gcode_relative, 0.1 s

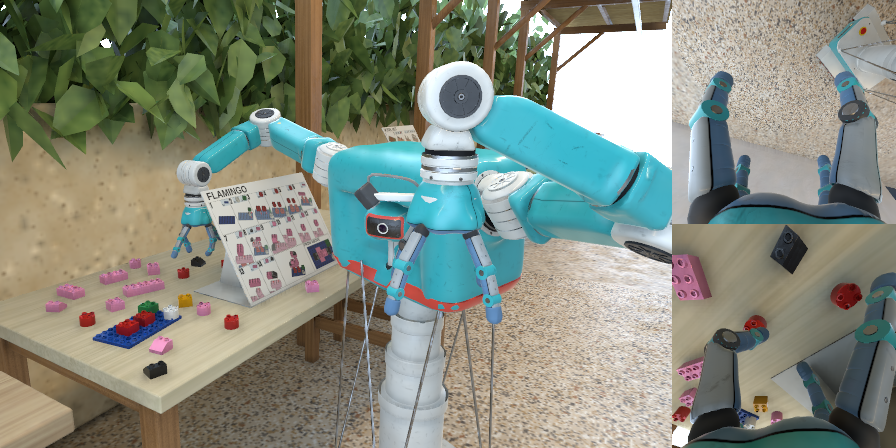R 349 -506 75, 0 0 -100, -51 86 0, 48, tips 0 -31 123, 96 0 108, 0 31 123, -96 0 108. L 403 432 274, 0 0 -100, 0 -100 0, 126, tips 0 73 123, 73 0 123, 0 -73 123, -73 0 123. Base. Camera 812 801 482, -56 -79 -24, -82 58 1

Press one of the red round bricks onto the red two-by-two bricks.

T1 G91 G1 X-19.3 Y-6.5 Z-2.3 A0.0 B0.0 C0.0 S48.4
